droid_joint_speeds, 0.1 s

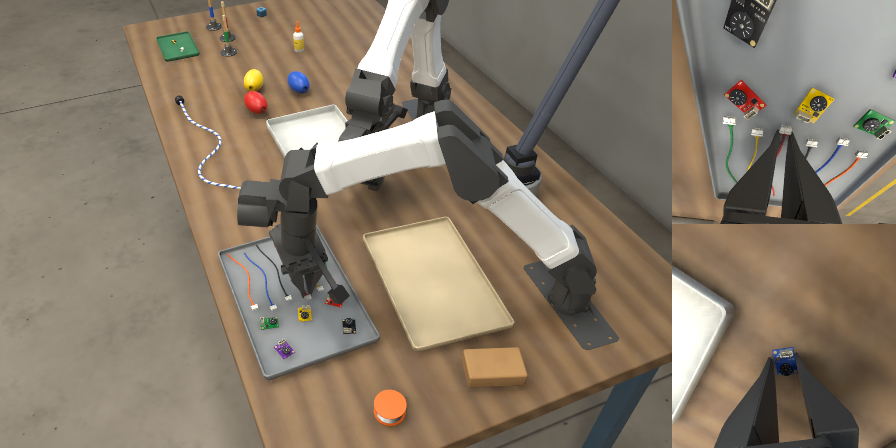R joints 44 20 108 59 93 -5, 262 -126 13, -5 -13 -99, -76 65 -5, 25. L joints 21 45 65 65 80 -63, 493 148 17, 3 -19 -98, 100 10 1, 11. Camera 643 844 834, -21 -70 -68, -95 30 -2

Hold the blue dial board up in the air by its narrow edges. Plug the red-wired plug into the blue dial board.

[0.00, 0.00, 0.00, 0.00, 0.00, 0.00, 0.70, 0.00, 0.00, 0.00, 0.00, 0.00, 0.00, 0.91]
